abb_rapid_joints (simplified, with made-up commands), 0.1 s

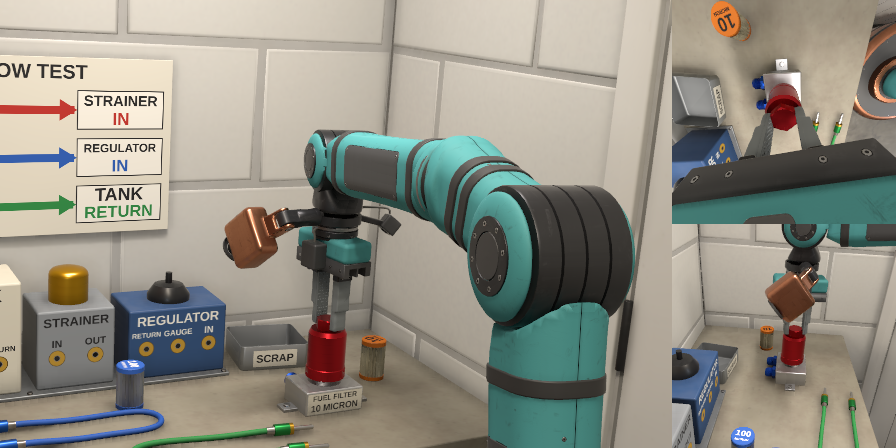R joints 12 3 93 0 83 -108, 677 -125 131, 0 0 -100, -99 -12 0, 31. Camera -510 595 580, 83 -51 -22, -51 -86 7
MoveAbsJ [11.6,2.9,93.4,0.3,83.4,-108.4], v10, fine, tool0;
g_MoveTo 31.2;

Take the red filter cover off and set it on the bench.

MoveAbsJ [11.6,3.1,93.1,0.3,83.7,-108.8], v20, fine, tool0;
g_MoveTo 15.2;
